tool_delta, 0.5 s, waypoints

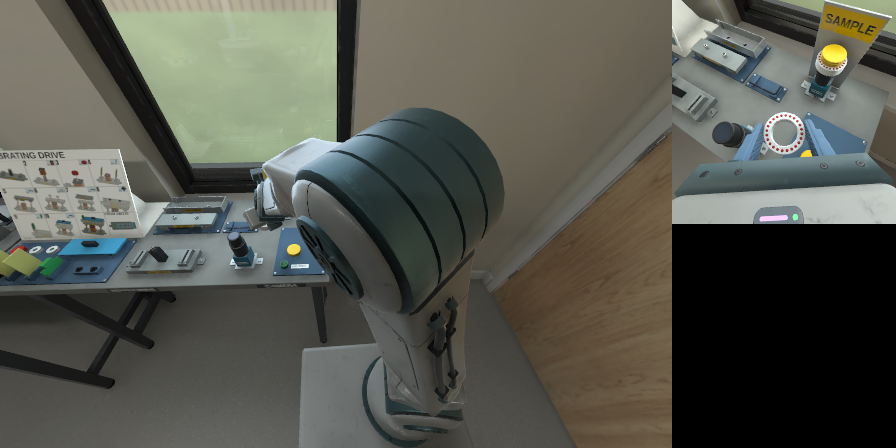R -208 468 463, -38 77 52, 81 1 59, 57. Base. Camera 1420, 0 73 69, 100 0 0

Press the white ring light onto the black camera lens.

R523407488509500489490 B500500501
